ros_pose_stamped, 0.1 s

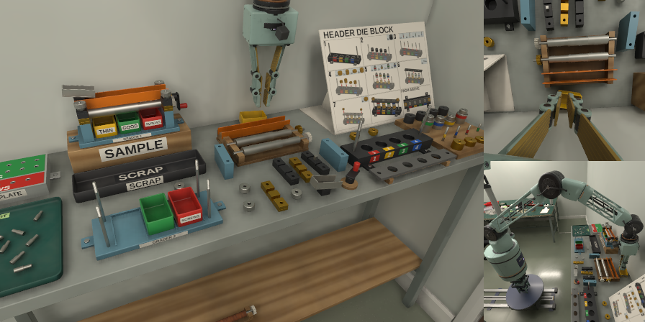R 1018 -216 96, 6 0 -100, 19 98 1, 15. Base. Camera 235 219 472, 75 -36 -56, -42 -91 3
pose: {position: {x: 1.0181, y: -0.2159, z: 0.0961}, orientation: {x: 0.097, y: 0.995, z: 0.001, w: 0.030}}
gripper: {position: 0.0150}
base: {forward: 0.0000, left: 0.0000, turn_left: 0.000}

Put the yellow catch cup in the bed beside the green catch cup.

pose: {position: {x: 1.0333, y: -0.2358, z: 0.0931}, orientation: {x: 0.102, y: 0.994, z: -0.005, w: 0.048}}
base: {forward: -0.0001, left: -0.0001, turn_left: 0.000}
